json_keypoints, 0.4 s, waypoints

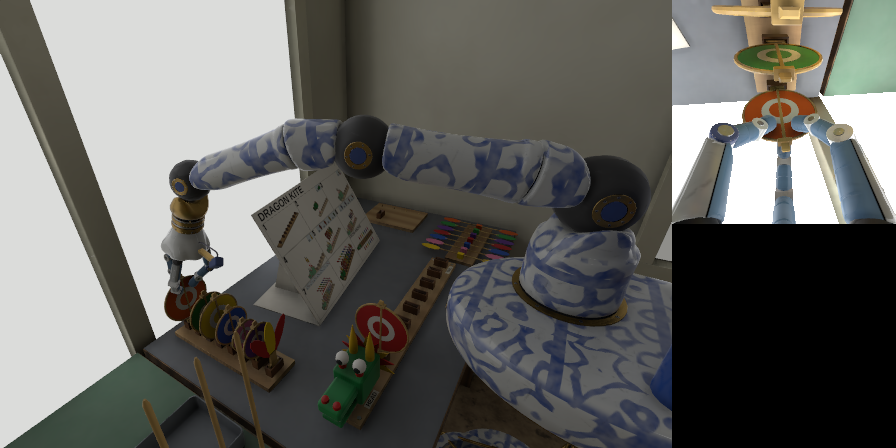R 747 249 136, 29 12 -95, 46 85 25, 21, tips 0 -19 147, 16 9 147, -16 10 147. Base. Camera 114 580 592, 50 -73 -46, -84 -54 -4
{"arm": {"points": [711.8, 234.5, 250.0, 737.1, 231.5, 130.9, 756.2, 266.6, 141.3], "thumb": [0.0, -18.9, 146.6], "index": [15.8, 9.2, 146.6], "middle": [-16.3, 9.5, 146.8]}, "base": [0.0, 0.0, 0.000]}

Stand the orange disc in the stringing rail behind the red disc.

{"arm": {"points": [710.7, 236.1, 248.4, 738.8, 235.5, 130.6, 753.6, 263.5, 138.5], "thumb": [0.0, -13.9, 146.6], "index": [11.8, 6.2, 146.6], "middle": [-11.3, 6.5, 146.8]}, "base": [-0.2, 0.4, 0.000]}
